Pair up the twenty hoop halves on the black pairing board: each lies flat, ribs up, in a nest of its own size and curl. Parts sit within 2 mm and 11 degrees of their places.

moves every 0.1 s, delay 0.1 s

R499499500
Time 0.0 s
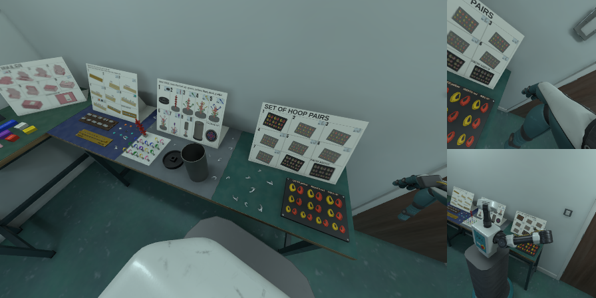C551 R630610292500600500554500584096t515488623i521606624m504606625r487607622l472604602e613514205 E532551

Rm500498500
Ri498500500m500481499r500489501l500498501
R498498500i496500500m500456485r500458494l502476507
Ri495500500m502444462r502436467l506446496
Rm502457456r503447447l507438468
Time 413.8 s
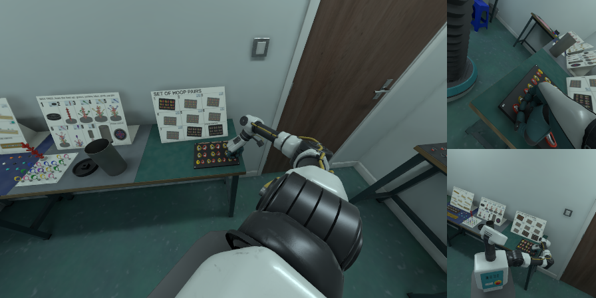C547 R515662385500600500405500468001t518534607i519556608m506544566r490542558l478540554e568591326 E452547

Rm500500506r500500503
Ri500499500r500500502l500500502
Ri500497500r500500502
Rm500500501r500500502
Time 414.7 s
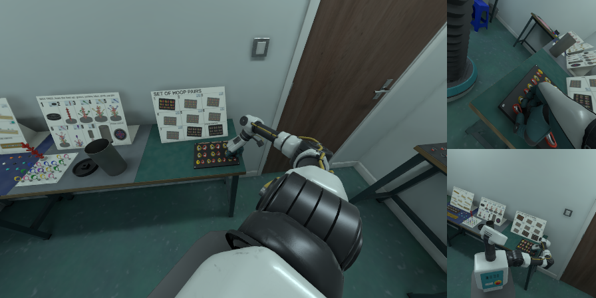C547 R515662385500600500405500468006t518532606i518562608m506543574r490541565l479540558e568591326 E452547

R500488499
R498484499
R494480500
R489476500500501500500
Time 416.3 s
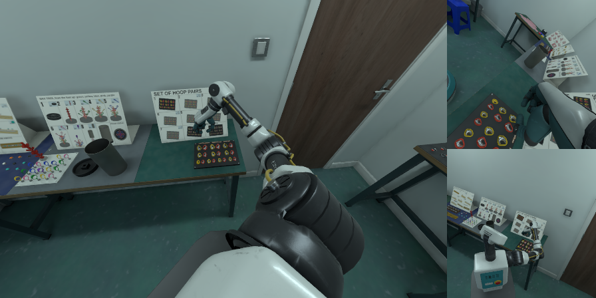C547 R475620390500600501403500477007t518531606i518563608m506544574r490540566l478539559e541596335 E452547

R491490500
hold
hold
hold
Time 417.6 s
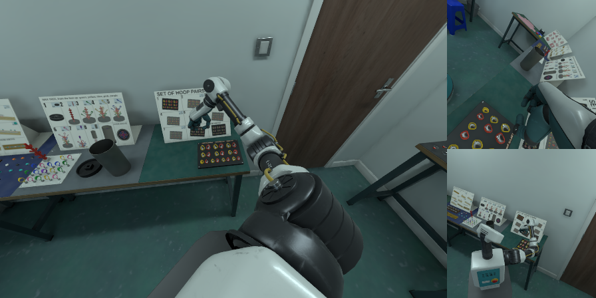C547 R471617390500600501403500478007t518531606i518563608m506544574r490540566l478539559e534597336 E452547

B524526494
B526529493
B529531492
B532534492
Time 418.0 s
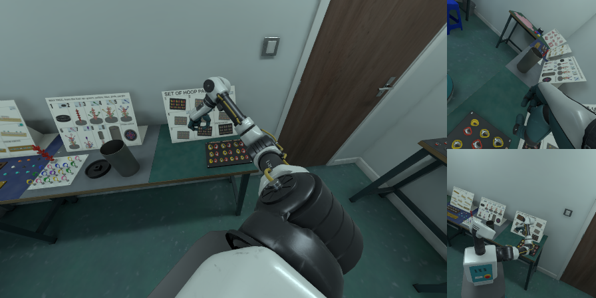C547 R471617391500600501403500478007t518531606i518563608m506544574r490540566l478539559e536597336 E452547

B534537491
B537540490
B539542490
B541544489
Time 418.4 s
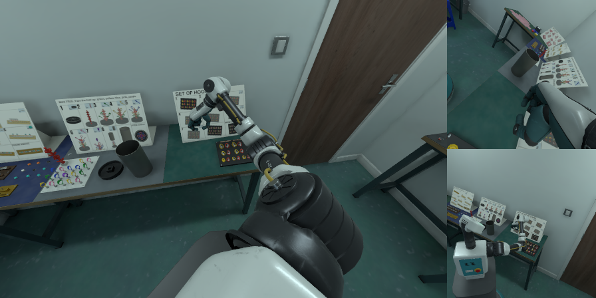C547 R471617391500600501403500478007t518531606i518563608m506544574r490540566l478539559e537597337 E452547

B543546489
B545548488
B546550488
B547551488
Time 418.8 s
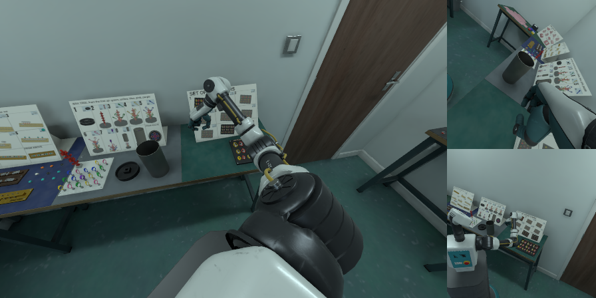C547 R471617391500600501403500478007t518531606i518563608m506544574r490540566l478539559e534597336 E452547

B549552487
B549553487
B551555487
B551555487
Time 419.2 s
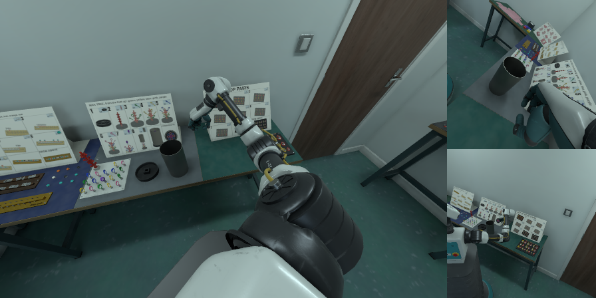C547 R472617391500600501403500478007t518531606i518563608m506544574r490540566l478539559e538596337 E452547

B552555486
B552555486
B551555486
B551555486
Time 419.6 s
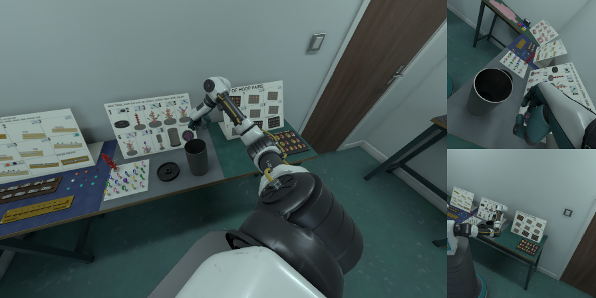C547 R472617391500600501403500478007t518531606i518563608m506544574r490540566l478539559e535597336 E452547

B550554487
B549553487
B549552487
B548551488
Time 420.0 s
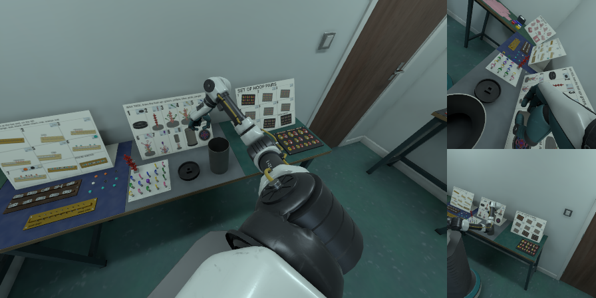C547 R472617391500600501403500478007t518531606i518563608m506544574r490540566l478539559e535596336 E452547

B546549488
B544547488
B543547488
B541545489
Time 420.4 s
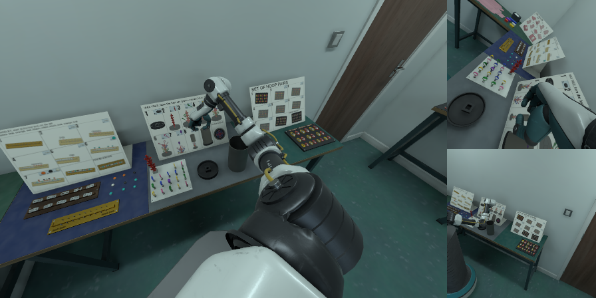C547 R472617391500600501403500478007t518531606i518563608m506544574r490540566l478539559e538596337 E452547

B539542490
B537539491
B534536491
B532535491
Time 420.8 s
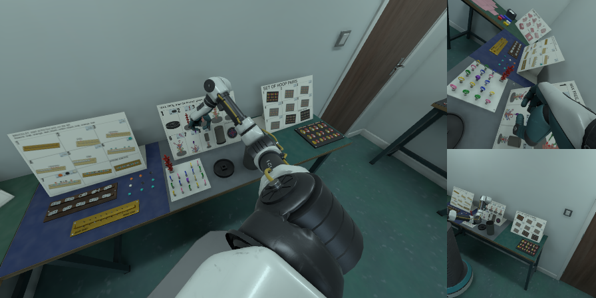C547 R472617391500600501403500478007t518531606i518563608m506544574r490540566l478539559e536596337 E452547

B529532492
B526528493
B523525494
B520522495
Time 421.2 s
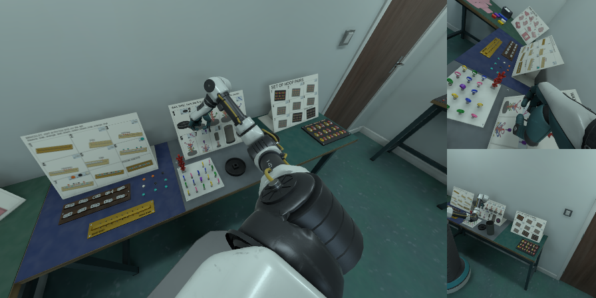C547 R472617391500600501403500478007t518531606i518563608m506544574r490540566l478539559e536596336 E452547

B517519496
B514516496
B511512497
B508508498
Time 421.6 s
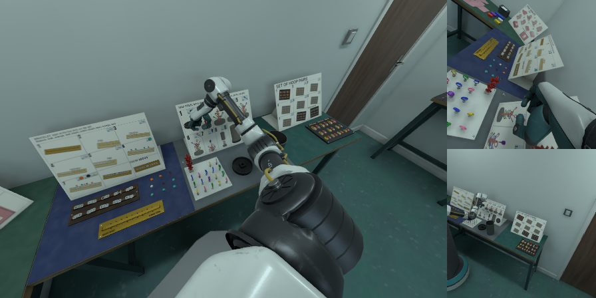C547 R472617391500600501403500478007t518531606i518563608m506544574r490540566l478539559e536596336 E452547

B505505499
hold
hold
R494502495
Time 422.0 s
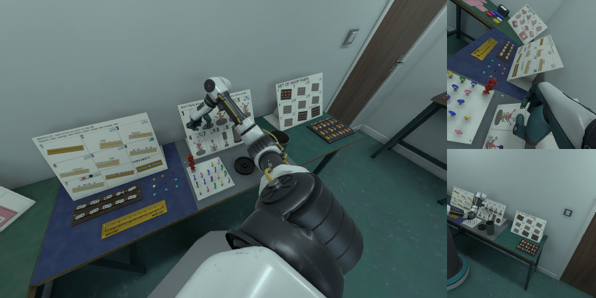C547 R472617391500600501403500478007t518531606i518563608m506544574r490540566l478539559e536596336 E452547

R486508492500501500500
R476515488500502500500
R470520486501504500500
R464526483501505500500
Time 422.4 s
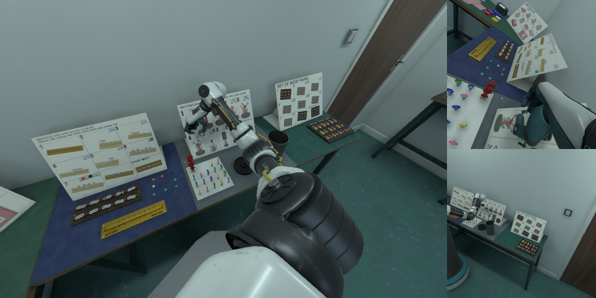C547 R465622388500600500402500480007t518531606i518563608m506544574r490540566l478539559e531600334 E452547

R461531481501507500500
R463537482501509500500
R469542485501510500500
R480546490502511500500
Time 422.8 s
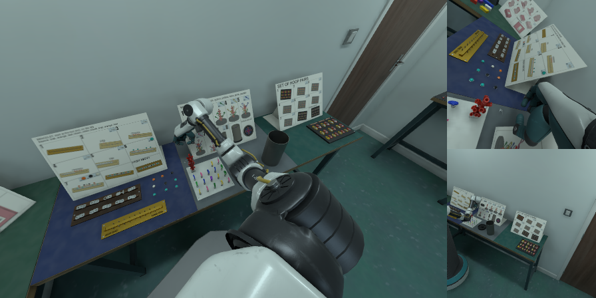C547 R451636382500600501400500490007t518531606i518563608m506544574r490540566l478539559e519610326 E452547

R489548493502511500500
R496540496502510500500
R499529498501508500500
R499517498501505501500
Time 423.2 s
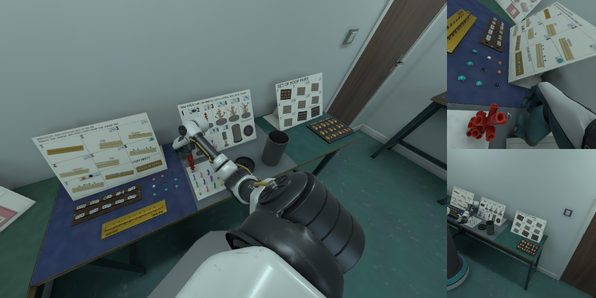C547 R446652380501600503400501503007t518531606i518563608m506544574r490540566l478539559e515618316 E452547

R500509498501503500500
R500503498
hold
hold
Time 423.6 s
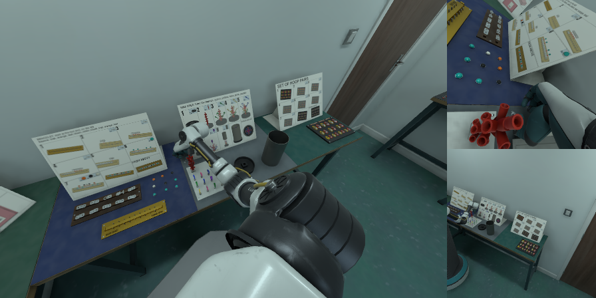C547 R446658380501600503400500508007t518531606i518563608m506544574r490540566l478539559e515620314 E452547

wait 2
R500504500500501501500
R500511500
R501514500500502500500
R501513500
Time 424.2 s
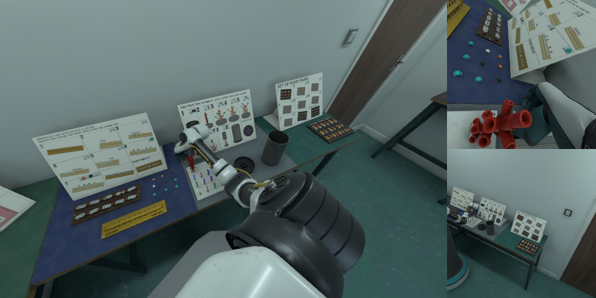C547 R446661380500600503400500509007t518531606i518563608m506544574r490540566l478539559e515620314 E452547

R501510499
R500507499
R500504499
R500502499
